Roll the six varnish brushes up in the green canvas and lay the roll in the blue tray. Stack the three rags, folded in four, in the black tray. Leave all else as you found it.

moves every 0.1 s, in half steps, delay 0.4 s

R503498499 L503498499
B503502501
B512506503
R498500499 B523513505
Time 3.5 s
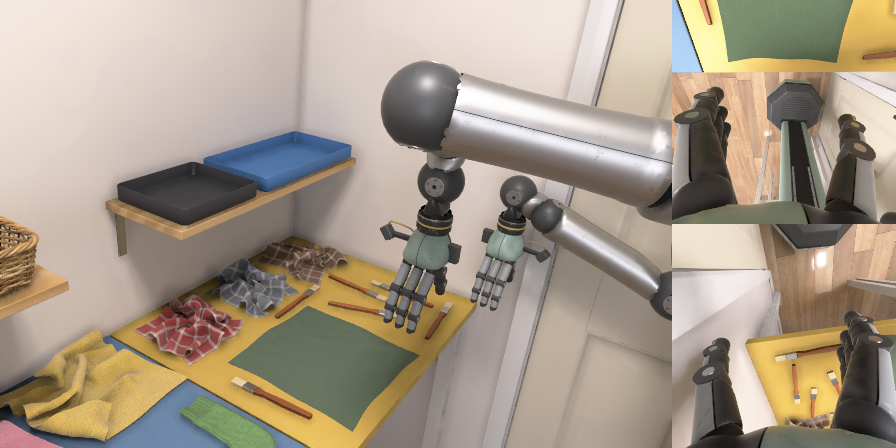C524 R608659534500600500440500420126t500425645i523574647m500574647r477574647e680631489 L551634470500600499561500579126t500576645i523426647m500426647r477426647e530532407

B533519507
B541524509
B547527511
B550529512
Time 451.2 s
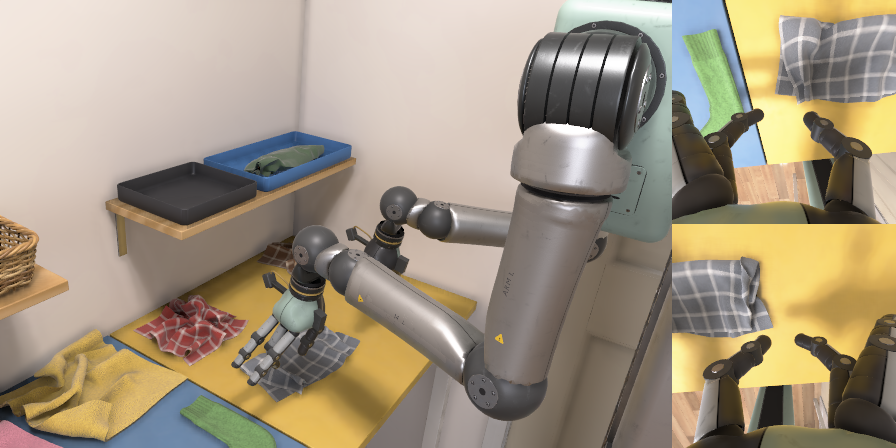C524 R531661517484598511555499583027t500476645i523600632m500521646r477599632e629610501 L493661464487599510576504565046t500532645i523397629m500469646r477397629e562610394

R485502503 L482500517494532499500
R486502501499500497500 L482500517494534499500
R487502502r500502498 L484500517494534499500
R486502501 L484502517494532499500
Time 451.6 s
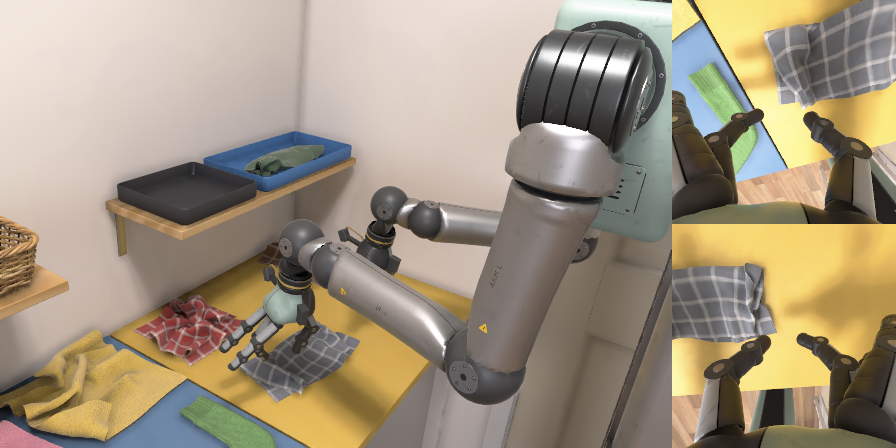C524 R528662518486598510555499583030t500475645i523602629m500523647r477599632e624609501 L489662468490599507590507543046t500532645i523397629m500469646r477397629e557609400

R486504501498500499500r500505496 L483502516493532501500
R486502501499500497500 L483502516494532499500
R486502501499500497500 L483504516495534497500
R486502501 L483510518496534498500
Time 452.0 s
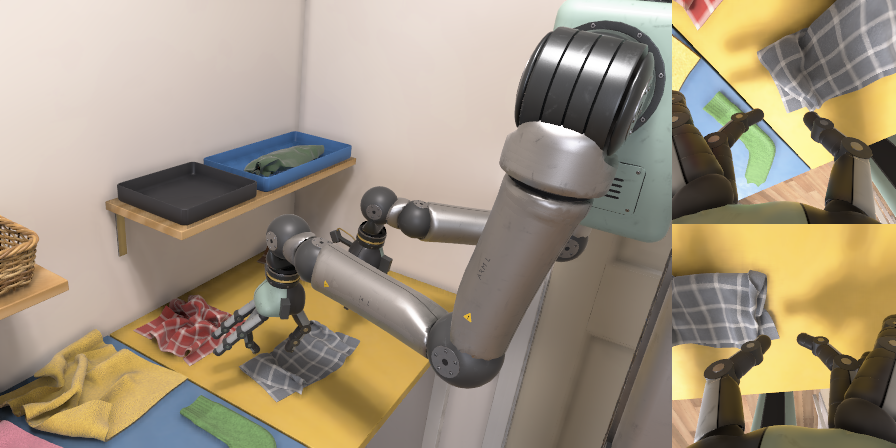C524 R525663519488599510555499583030t500475645i523603629m500523647r477597634e620609501 L485662472492600504598507518046t500532645i523397629m500469646r477397629e551608405

R486502501499500497500r500502498 L484514517496532498500
R486502501 L484514517497532496500
R486502501 L484516517500534496500
R487502502499500497500r500502498 L484516517500534496500
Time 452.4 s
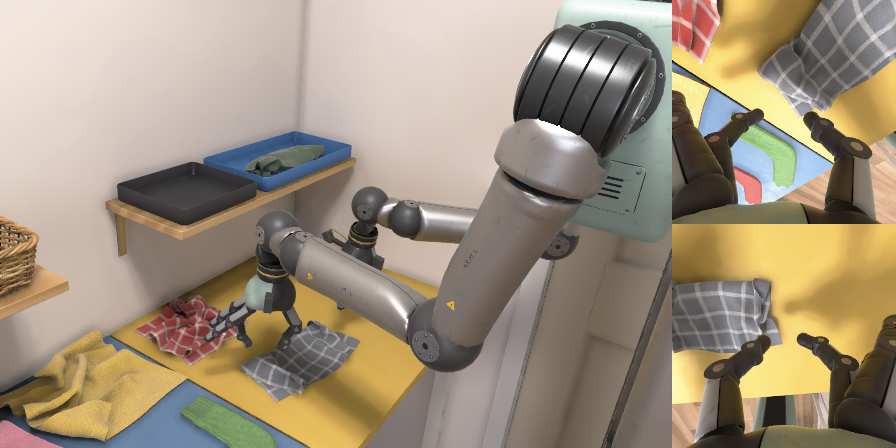C524 R521664519490599509555498583030t500475645i523603629m500523647r477601631e615608501 L480663476494600501600506493046t500532645i523397629m500469646r477397629e546606410

R486502501r500503497 L484516517499532497500e461480522
R486504501 L487516516499530497500
R486502501498500499500 L487518511499526497500
R487502500499500497500 L493520510501518498500
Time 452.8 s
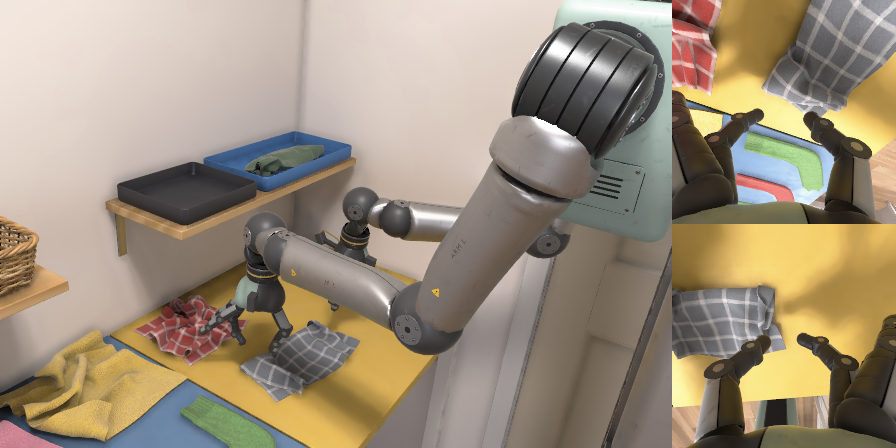C524 R517665520491599509555498583030t500475645i523603629m500523647r477600631e611607501 L477667480497600501595503467046t500532645i523397629m500469646r477397629e540603415

R487502500499500497500 L496522507501510498500
R486502501 L499522502
R487502502499500497500 L500522500500502500500
R487502502 L501524498
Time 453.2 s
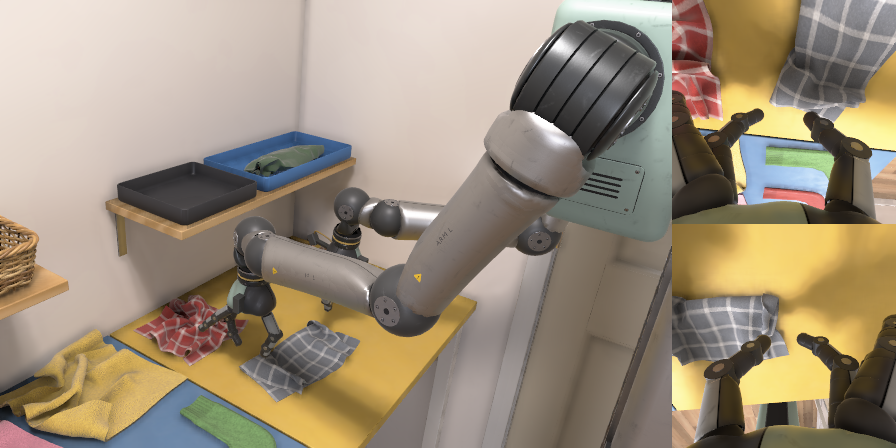C524 R514666520493599508555498584030t500475645i523603629m500523647r477601631e606606501 L473672483499600500586500448046t500532645i523397629m500469646r477397629e533599419

R487502502 L501524498
R490502502 L502522501
R493500501498500499500 L502520501
R496500500 L503514499
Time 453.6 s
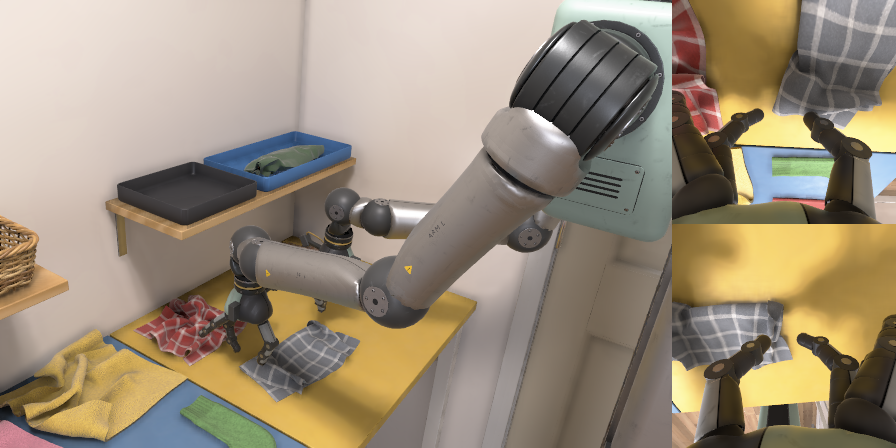C524 R511667520495600507555497584030t500475645i523603629m500523647r477601631e601605501 L473677484500600500584500445046t500532645i523397629m500469646r477397629e530598420

R497498501 L501506498
R500498500 L503504499
hold
Lt500500501
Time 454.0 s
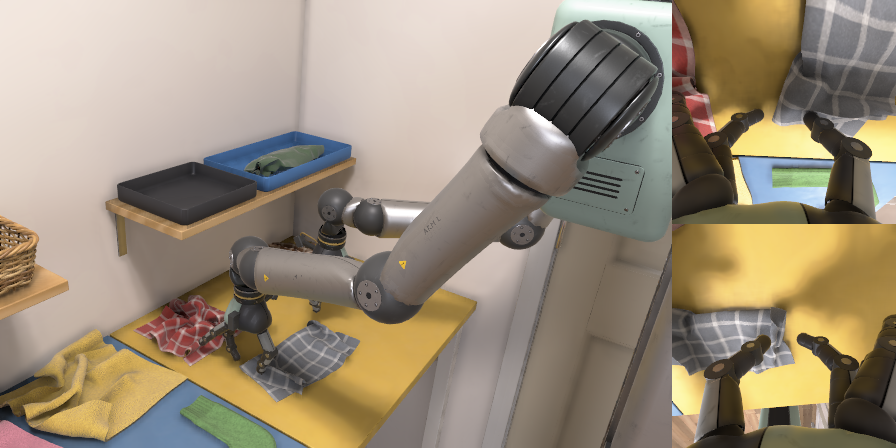C524 R508668521496600506555497584030t500475645i523603629m500523647r477601631e599604501 L473683484500600500584500445046t500532645i523397629m500469646r477397629e529597420

hold
Lt500499501m500501501
Lt500495500m500504500
L504504497
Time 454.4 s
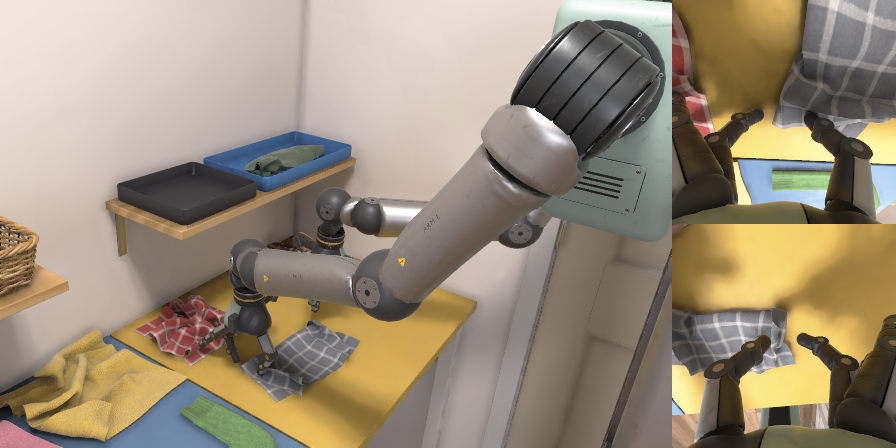C524 R508668521496600506555497584030t500475645i523603629m500523647r477601631e598603501 L473683484501600500584499445047t500533645i523397629m500469646r477397629e529597421

Lt500495500m500505500
Lt500495500m500505500
Lt500495500m500505500
Lt500495500m500505500
Lt500495500m500505500
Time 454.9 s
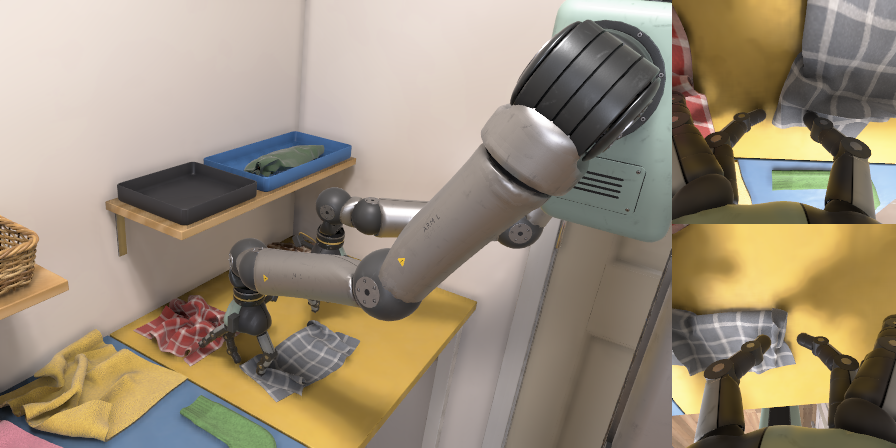C524 R508668521496600506555497584030t500475645i523603629m500523647r477601631e598603501 L473683484501600500584499445041t500531645i523397629m500472646r477397629e529597421

Lt500495500m500505500
Lt500495500m500505500
Lt500495500m500505500
Lt500495500m500505500
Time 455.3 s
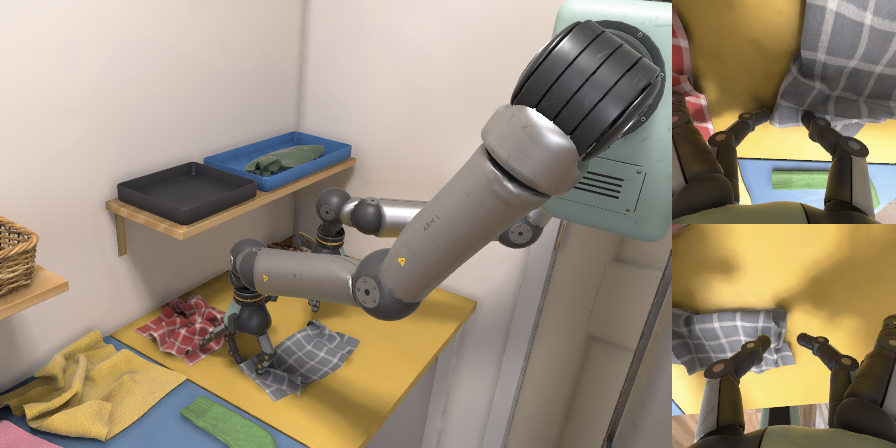C524 R508668521496600506555497584030t500475645i523603629m500523647r477601631e598603501 L473683484501600500584499445033t500529645i523397629m500478646r477397629e529597421

Lt500495500m500505500
Lt500495500m500505500
Lt500498500m500505500
Lt500501500m500505500
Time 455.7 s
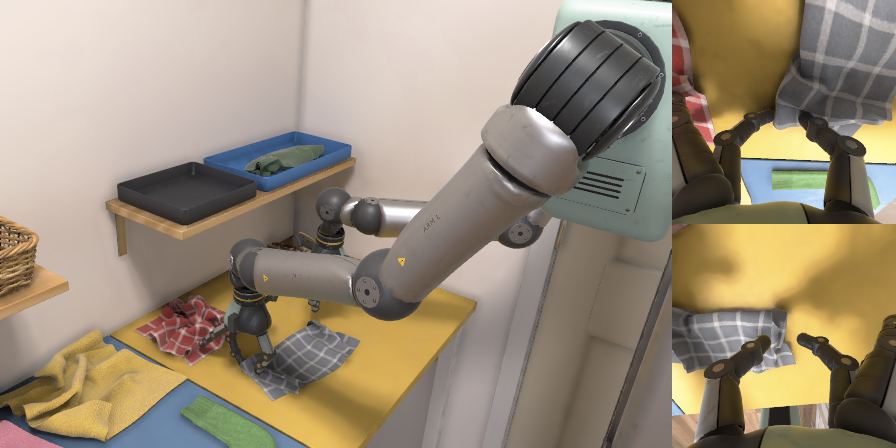C524 R508668521496600506555497584030t500475645i523603629m500523647r477601631e598603501 L473683484501600500584499445024t500525645i523397629m500483647r477397629e529597421

Lm500505500
Lm500506500
Lm500506499
Lm500506499
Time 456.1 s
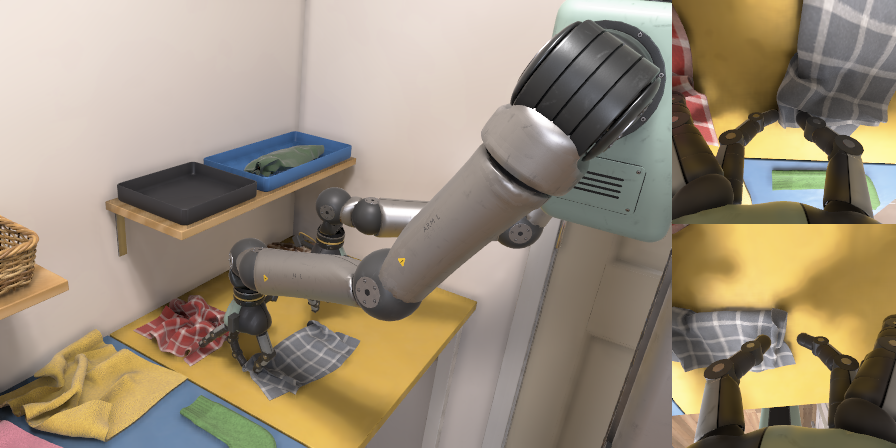C524 R508668521496600506555497584030t500475645i523603629m500523647r477601631e598603501 L473683484501600500584499445018t500524645i523397629m500488647r477397629e529597421

Lm500506499
Lm500505500
Lm500505500
Lt500497500m500505498
Lt500488497i500504504m500517491r500504504
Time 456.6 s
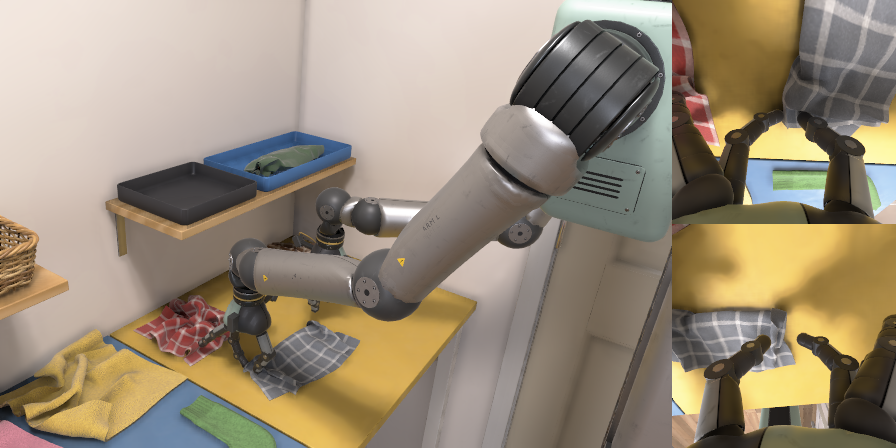C524 R508668521496600506555497584030t500475645i523603629m500523647r477601631e598603501 L473683484500600500584500445013t500525645i523397629m500493647r477397629e529597421

Lt500480493i500506505m500527482r500506505
Lt500479492i500506505m500527482r500506505
Li500506505r500506505
Li500506505r500506505
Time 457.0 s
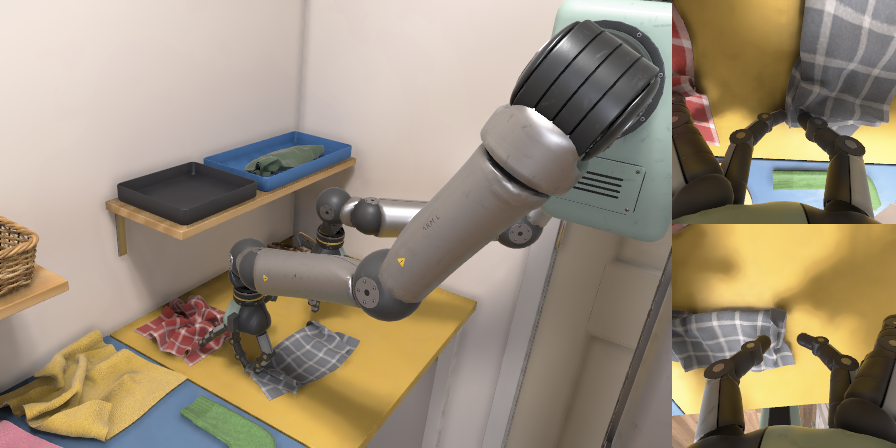C524 R508668521496600506555497584030t500475645i523603629m500523647r477601631e598603501 L473683484500600500584500445007t500524644i523398629m500499646r477398629e529597421

Li500506505r500506505
Lt500481493i500506505r500506504
Lr500504503
Li500503502
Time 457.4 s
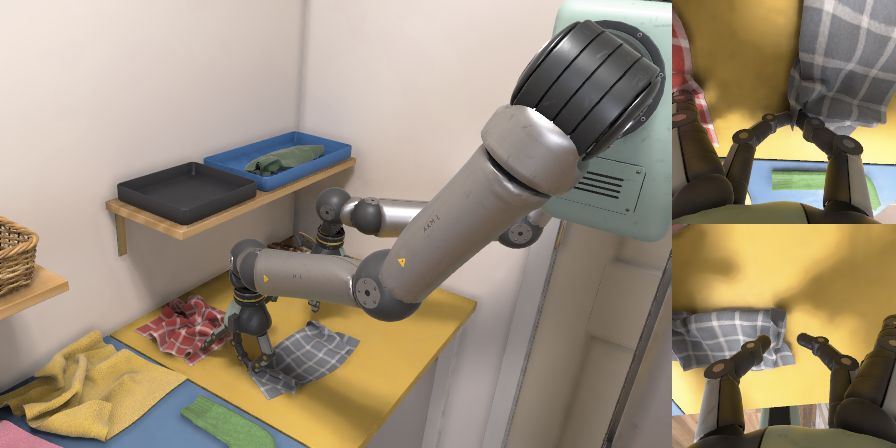C524 R508668521496600506555497584030t500475645i523603629m500523647r477601631e598603501 L473683484500600500584500445001t500521644i523404635m500503643r477405635e529597421

Lr500503502
Lr500501501
hold
hold
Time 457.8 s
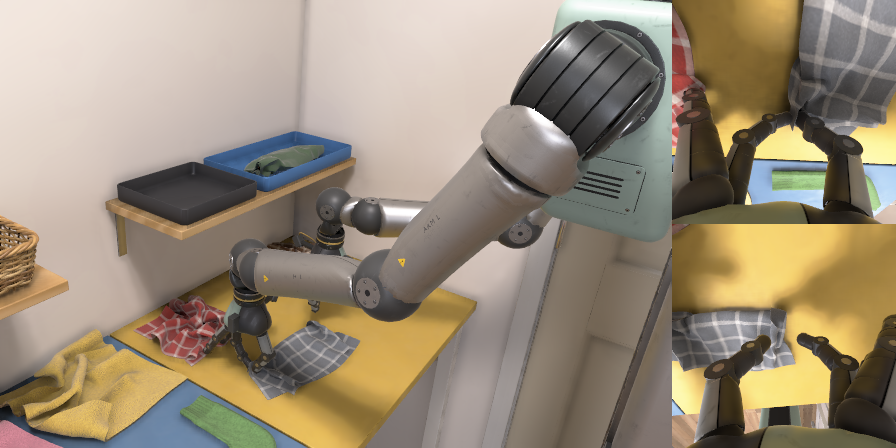C524 R508668521496600506555497584030t500475645i523603629m500523647r477601631e598603501 L473683484500600500584500445000t500521644i523411640m500503643r477410639e529597421

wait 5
R499506497
R496512495
R491520495
R489530492e483494502
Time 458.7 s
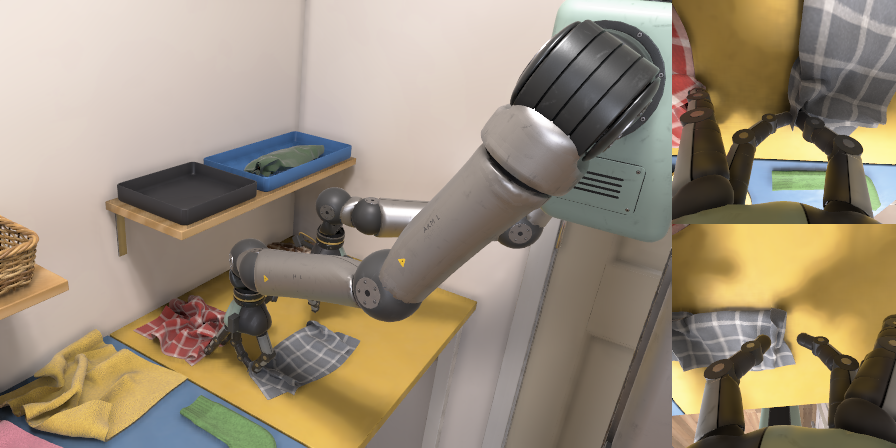C524 R508668521496600506555497584030t500475645i523603629m500523647r477601631e598603501 L473683484500600500584500445000t500521644i523413641m500503643r477412641e529597421

R489532492e481492501
R491530495e480492499
R494528494
R499524497
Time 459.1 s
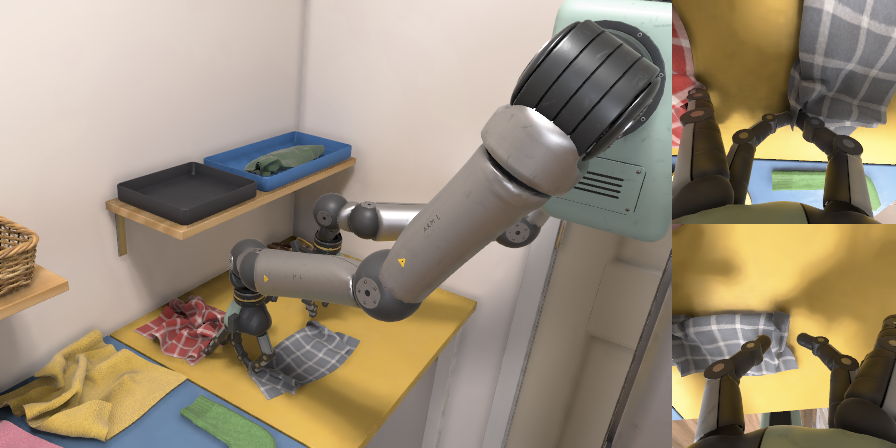C524 R506673520496600506555497584030t500475645i523603629m500523647r477600631e596603500 L473683484500600500584500445000t500521644i523413641m500503643r477412641e529597421

R501522498
R502518501
R504514505
R507510508
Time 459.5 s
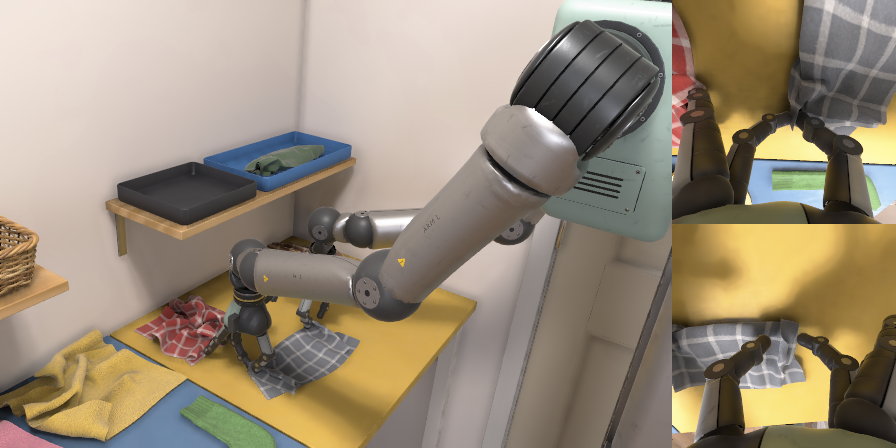C524 R504679519496600506555497584030t500475645i523603629m500523647r477600631e593601500 L473683484500600500584500445000t500521644i523413641m500503643r477412641e529597421

R510506512
R512502515
R515502519t500500499
R515502519
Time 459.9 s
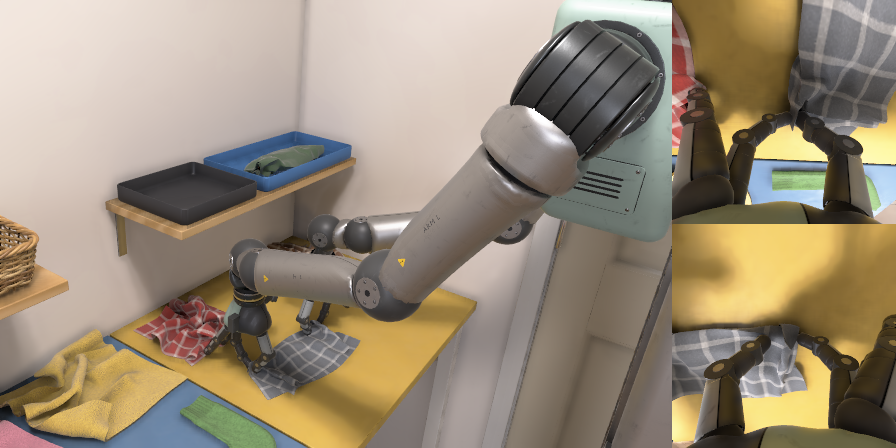C524 R505682520496600506555497584030t500475645i523603629m500523647r477600631e593601500 L473683484500600500584500445000t500521644i523413641m500503643r477412641e529597421

R515502519
R516500517
R516500517t500501500
R514502516t500502500
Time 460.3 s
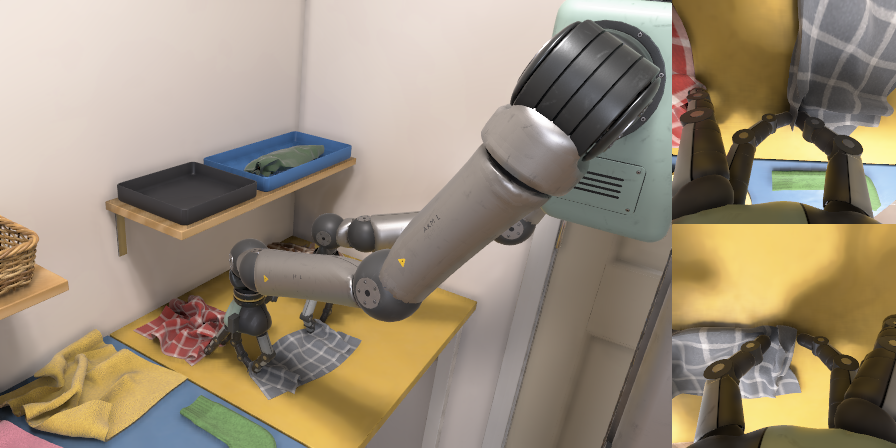C524 R507683523495600506555497584030t500475645i523603629m500523647r477600631e595602501 L473683484500600500584500445000t500521644i523413641m500503643r477412641e529597421

R513502518
R516502522501502498500
R517502523t500506499
R519504524t500509499
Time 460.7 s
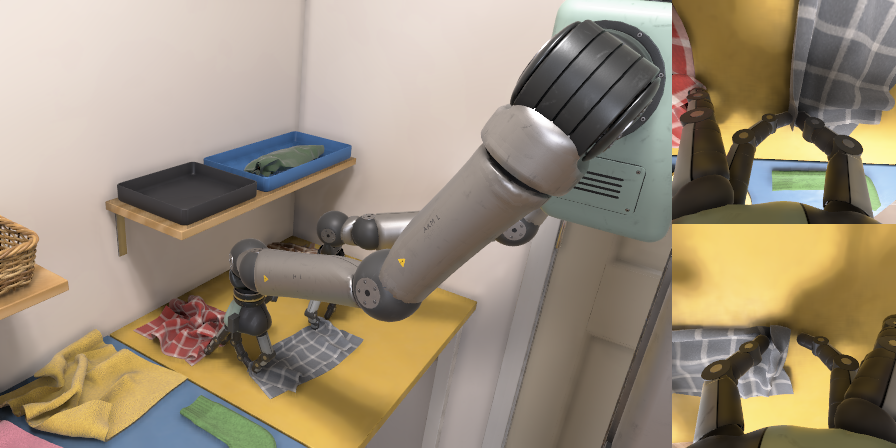C524 R509682527495600506555498584033t500472645i523603629m500523647r477600631e597603501 L473683484500600500584500445000t500521644i523413641m500503643r477412641e529597421

R521504525t500510498
R519504524t500511498
R519502524t500512498
R519500524t500514497
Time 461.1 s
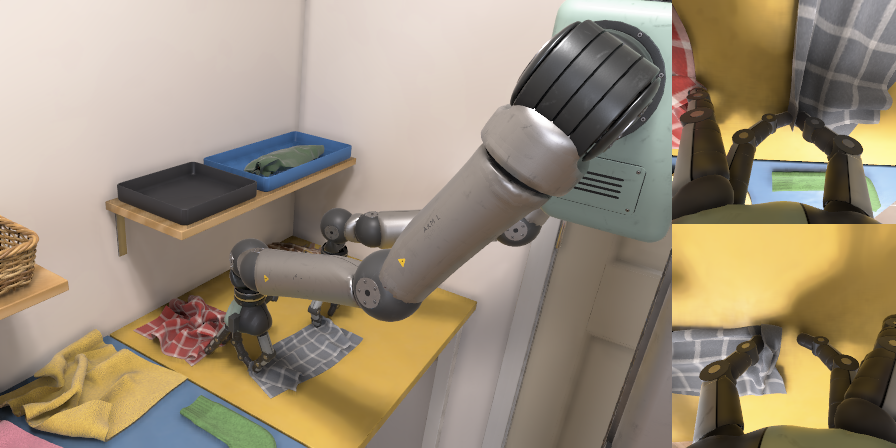C524 R511682531495600506555498583036t500470646i523603629m500523647r477600631e598603502 L473683484500600500584500445000t500521644i523413641m500503643r477412641e529597421

R520494522t500517497
R518484521t500520496
R517478520t500522495
R516476517 L496502486499500502500
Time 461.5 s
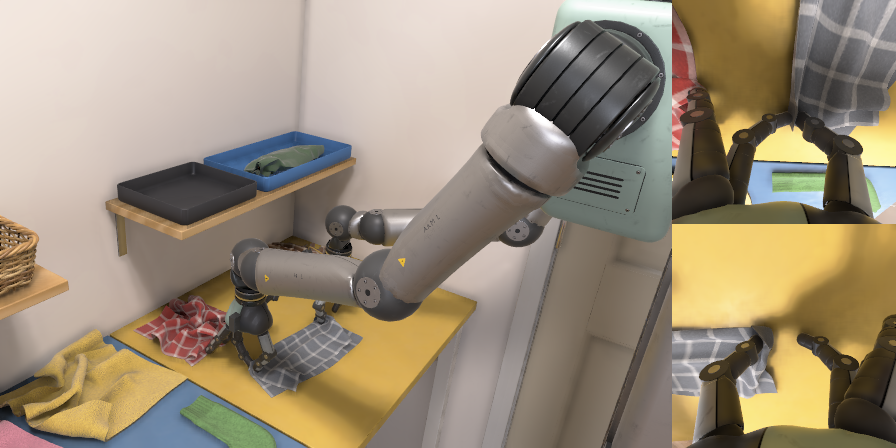C524 R513682534495600506555498584039t500466647i523603629m500523647r477600631e600604503 L473683485501600501584500445000t500521644i523413641m500503643r477412641e529597421

R504478505t500505498
R503486499t500494501
R501494498t500491502
Rt500492502
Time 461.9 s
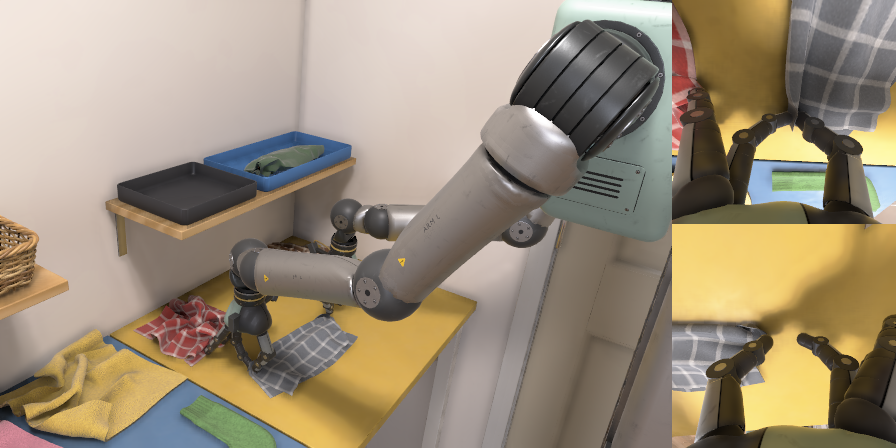C524 R516678538496600506555497583022t500483643i523603629m500523647r477600631e603605504 L473683484500600500584500445000t500521644i523413641m500503643r477412641e529597420

Rt500495501
hold
hold
R496496495
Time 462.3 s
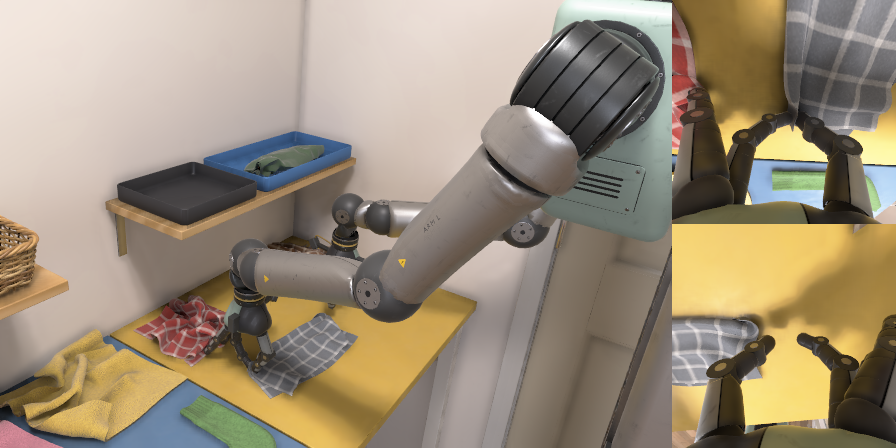C524 R517677538496600506555497583027t500478644i523603629m500523647r477600631e603605504 L473683484500600500584500445000t500521644i523413641m500503643r477412641e529597420

R491494491
R482490483
R475488480
R470490475
R469494472
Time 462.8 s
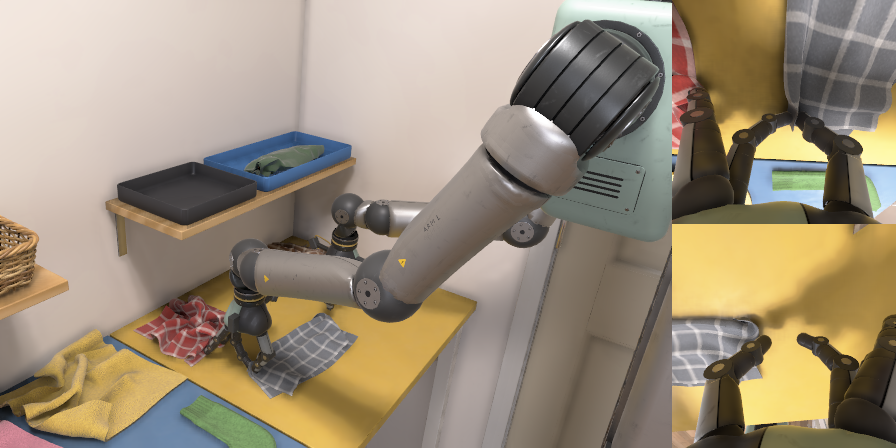C524 R516676537496600507555497583029t500476645i523603629m500523647r477600631e602604504 L473683484500600500584500445000t500521644i523413641m500503643r477412641e529597420

R470500471
R472508472
R478514477
R483514482
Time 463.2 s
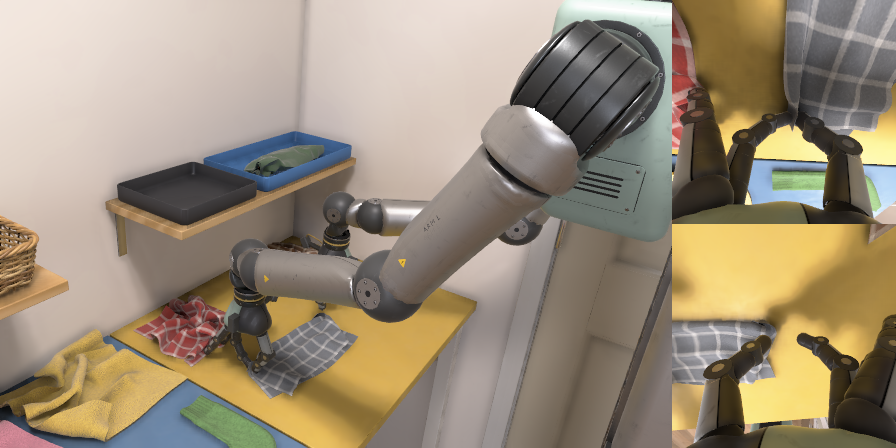C524 R510675533496600507555497583029t500476645i523603629m500523647r477600631e597603504 L473683484500600500584500445000t500521644i523413641m500503643r477412641e529597420

R492518489
R497518496
R502518501
R504516502
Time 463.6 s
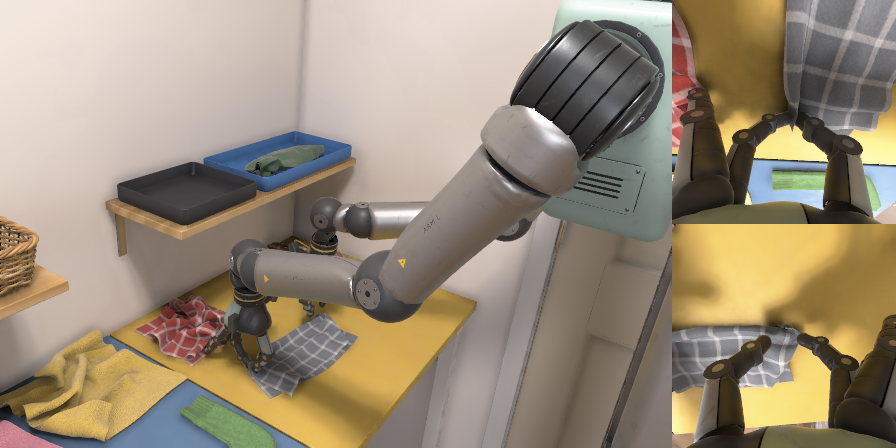C524 R504677527496600507555497583029t500476645i523603629m500523647r477600631e592600502 L473683484500600500584500445000t500521644i523413641m500503643r477412641e529597420

R506510506
R510504512
R513502514
R514500516
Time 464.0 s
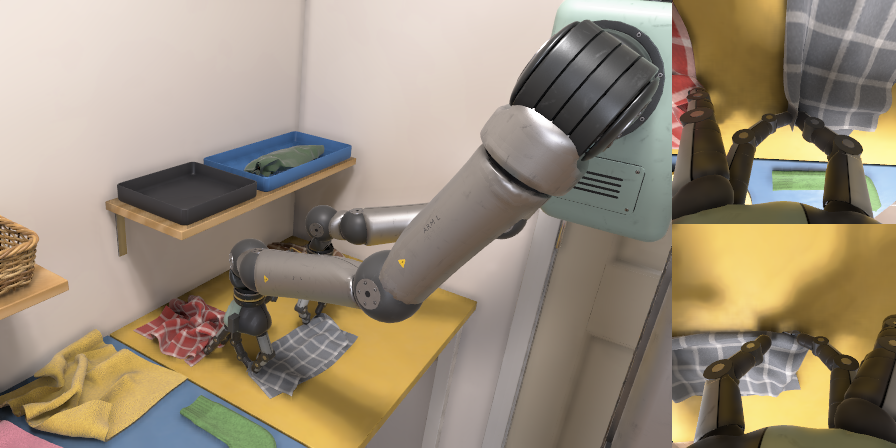C524 R503681527496600507555497583029t500476645i523603629m500523647r477600631e590600502 L473683484500600500584500445000t500521644i523413641m500503643r477412641e529597420

R514498516
R514498516
R512498515
R512498515
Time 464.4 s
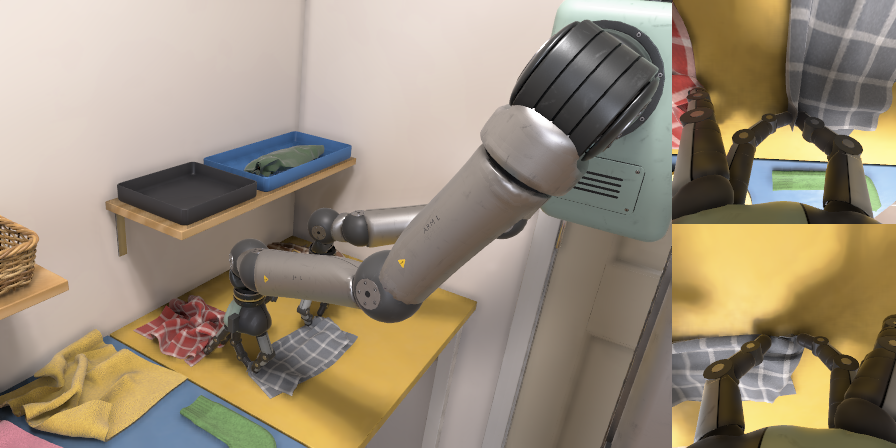C524 R505682529496600506555497583029t500476645i523603629m500523647r477600631e592600503 L473683484500600500584500445000t500521644i523413641m500503643r477412641e529597420

R512498515
R514500516
R514500516
R514498516
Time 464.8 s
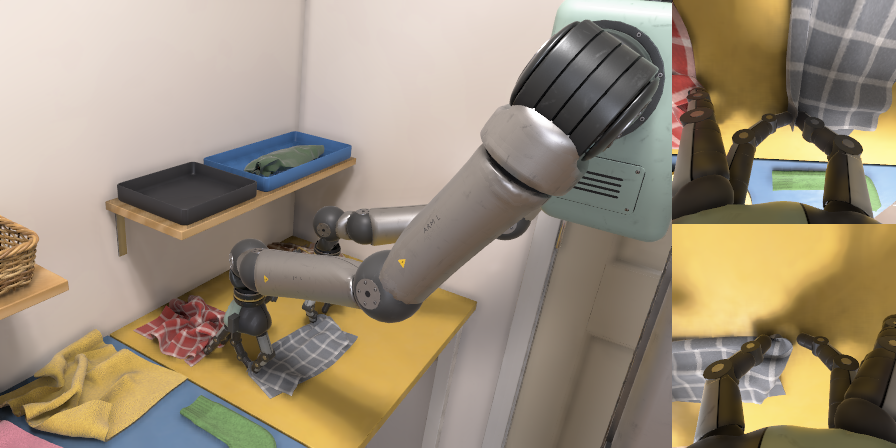C524 R508682533496600507555497583029t500476645i523603629m500523647r477600631e594601504 L473683484500600500584500445000t500521644i523413641m500503643r477412641e529597420

R514498516
R513498518
R513498518
R514498516
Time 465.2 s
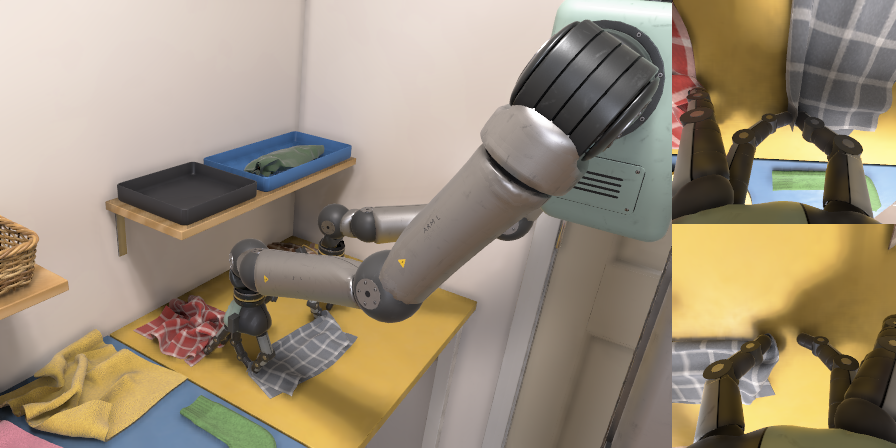C524 R510682537496600506555497583030t500475645i523603629m500523647r477600631e596602505 L473683484500600500584500445000t500521644i523413641m500503644r477412641e529597420

R515496515
R513490514
R512482511
R510474507
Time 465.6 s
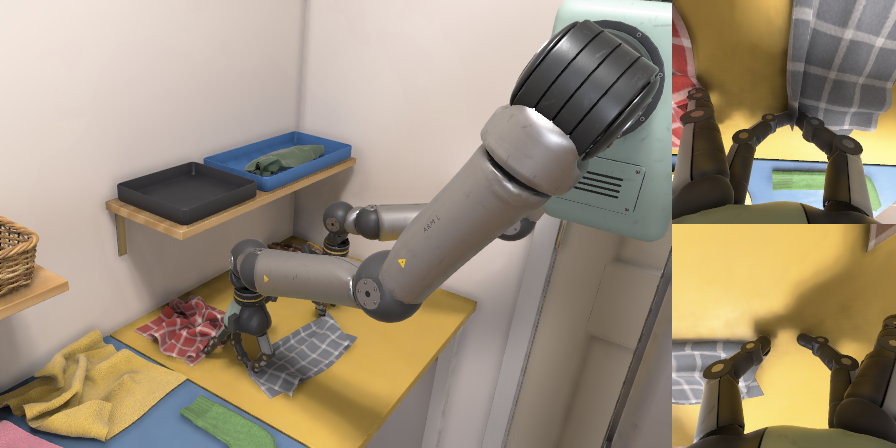C524 R513682541496600507555497583030t500475645i523603629m500523647r477600631e597602506 L473683484500600500584500445000t500521644i523413641m500503644r477412641e529597420

R507470504
R507470504
R505476503
R504484500
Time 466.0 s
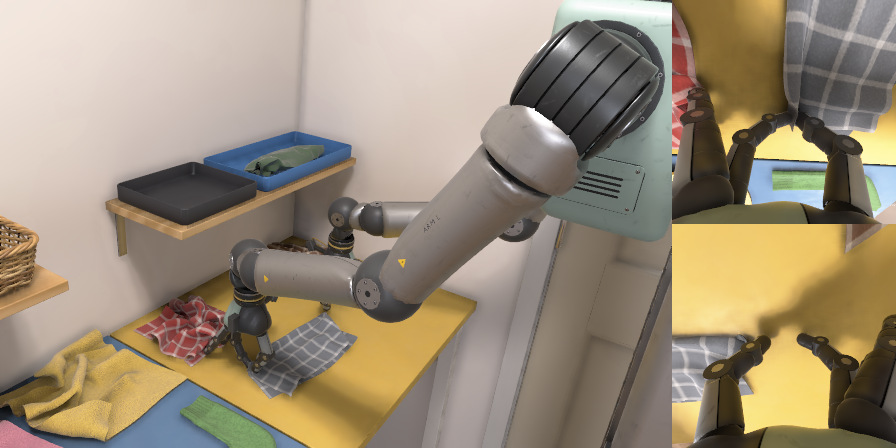C524 R515680544496600507555497583030t500475645i523603629m500523647r477600631e600603506 L473683484500600500584500445000t500521644i523413641m500503644r477412641e529597420

hold
hold
hold
hold
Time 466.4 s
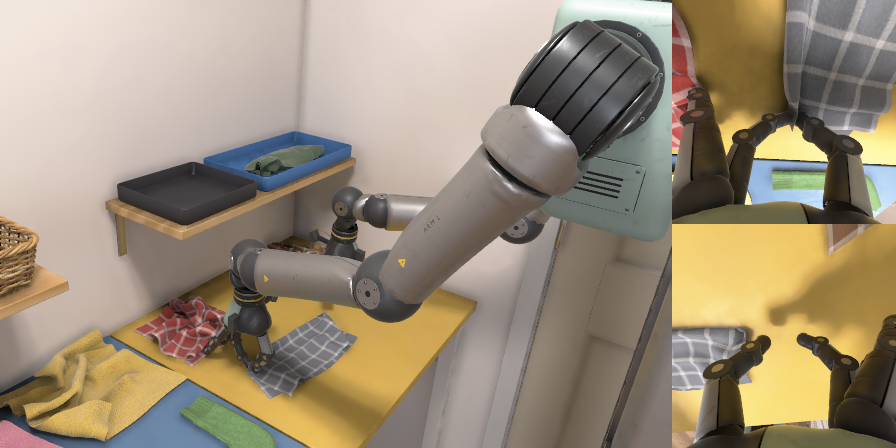C524 R516675545496600507555497583030t500475645i523603629m500523647r477600631e601604506 L473683484500600500584500445000t500521644i523413641m500503644r477412641e529597420

R499496497500494500500t500496500m500504500
R498494495500488500500t500493500m500507500
R496490491501480498500t500492500m500508500 L504502497
R495488488499474497500
R493486487499468497500 L504500497
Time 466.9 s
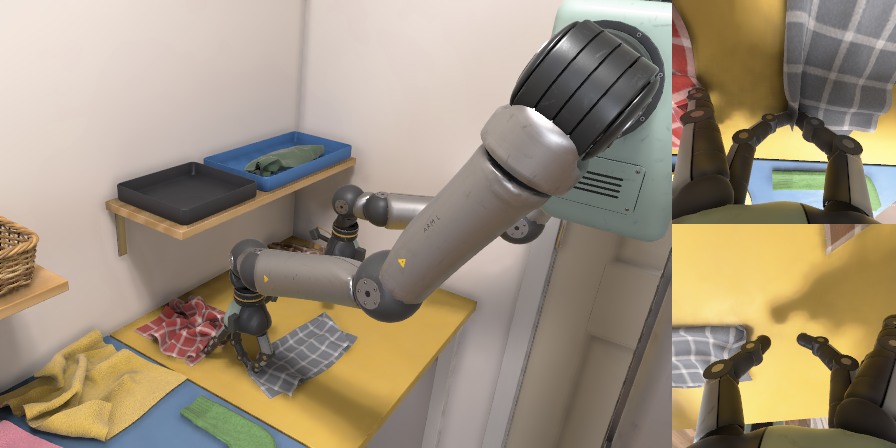C524 R517674545496600507555497584030t500475645i523603629m500523647r477600631e601604507 L473683484500600500584500445000t500521644i523413641m500503644r477412641e529597420

R494486486499466497500
R494484486499464497500
R494484486499464497500 L504498497500502500500
R494486486499466497500 L504496497
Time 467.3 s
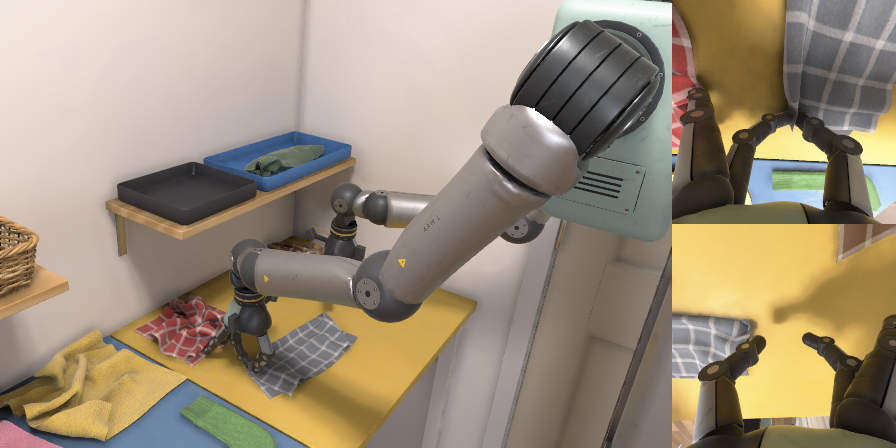C524 R515672543496600506540496592045t500468645i523603629m500530647r477600631e601604507 L473683484500600500584500445000t500521644i523413641m500503644r477412641e529597420

R492486485499466497500
R492484485499466497500 L501494498
R493484483499466497500 L501494498500502500500
R495490484499466497500 L503494499
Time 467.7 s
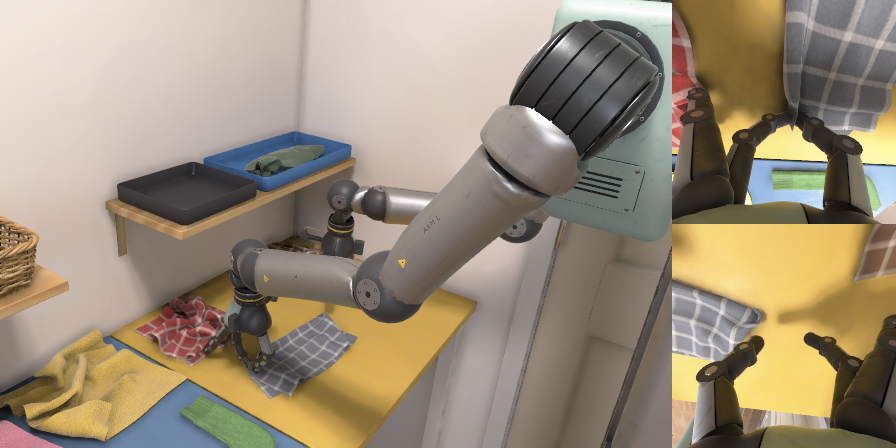C524 R514669540497600505514496599046t500467645i523603629m500531647r477600631e600603507 L473683484500600500583500445000t500521644i523413641m500503644r477412641e529597420

R492494485499464497500
R491500484499466497500 L503494499
R489506483498466499500 L501494498500502500500
R489510483498466499500e479490509
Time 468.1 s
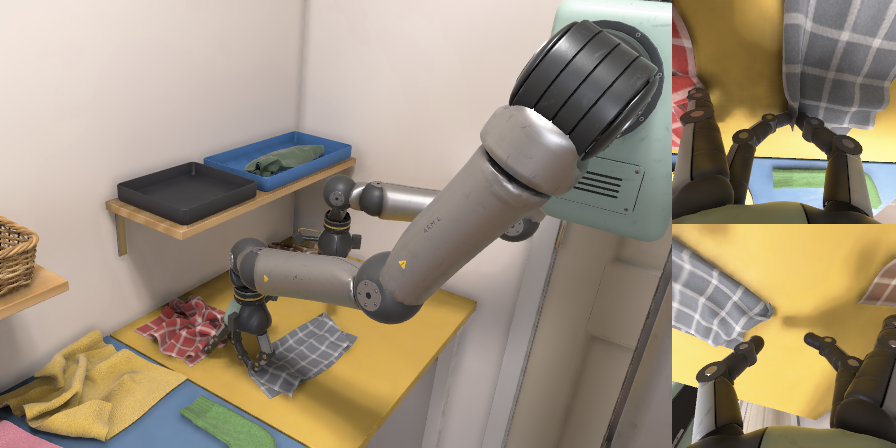C524 R512666536498600504488496599046t500467645i523603629m500531647r477600631e598603507 L473682484500600500583500444000t500521644i523413641m500503644r477412641e529597420

R487512482498464499500 L503496499503502499500
R489514483498466499500 L503494499
R488512480496466500500 L503494499504500497500
R488512480496466500500 L501496498505500496500
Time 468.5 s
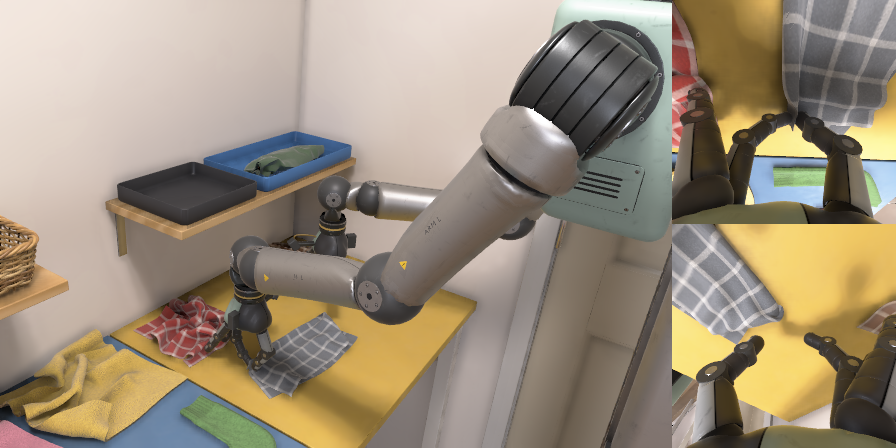C524 R509667533499600503461497592046t500467645i523603629m500531647r477600631e595601507 L473681484500600500582500443000t500521644i523413641m500503644r477412641e529597420

R489512483498466499500 L501498498506502497500
R490514485500472500500 L501496498507502495500
R493518487500480500500 L503496499508502493500
R496520491498488499500 L503496499510502494500
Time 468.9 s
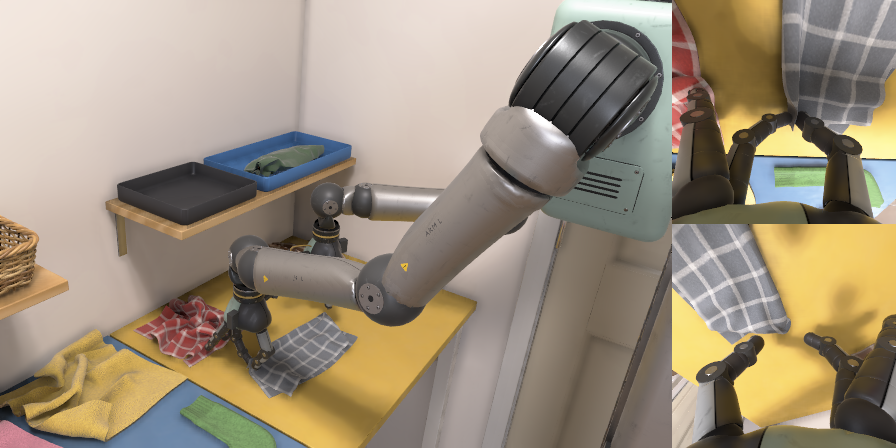C524 R507670529499600501441499581046t500467645i523603629m500531647r477600631e593600508 L473680484501600502582500443000t500521644i523413641m500503644r477412641e530598420

R500522496 L503498499509500496500
R500524496 L503498499507500495500
R501524498 L503496499507500495500
R501522498 L502496501506500497500
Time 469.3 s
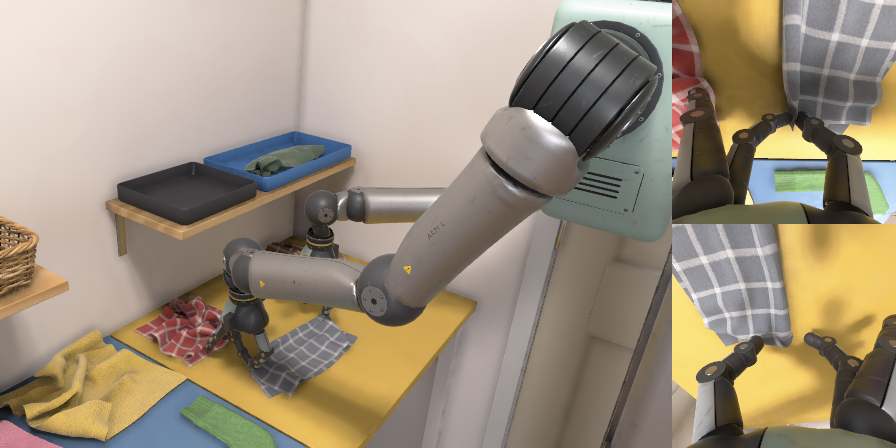C524 R504674526500600500424500565046t500467645i523603629m500531647r477600631e589597510 L473680484506599508581500441000t500521644i523413641m500503644r477412641e531598420

R501520498 L503498499504502497500
R501516498 L501498498
R501510498 L501498498501500498500
hold
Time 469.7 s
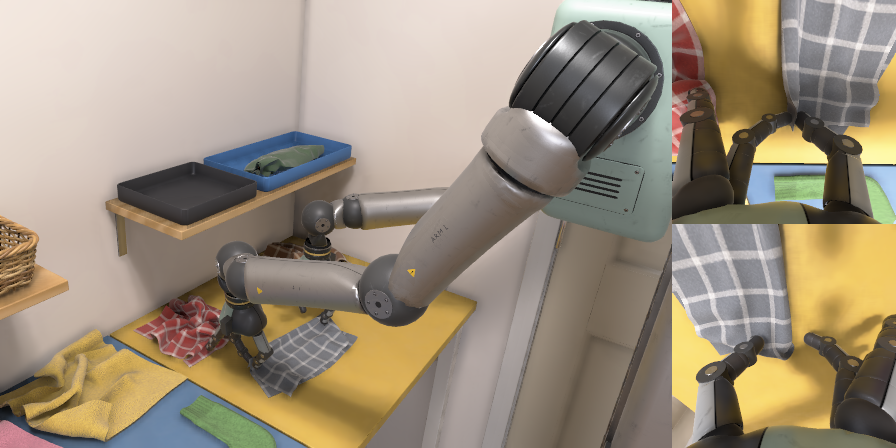C524 R504680525501600500424501565046t500467645i523603629m500531647r477600631e587596511 L473680484510599514581500441000t500521644i523413641m500503644r477412641e531598420

hold
Rt500501500m500498500r500502498
Rt500504500m500495500
hold
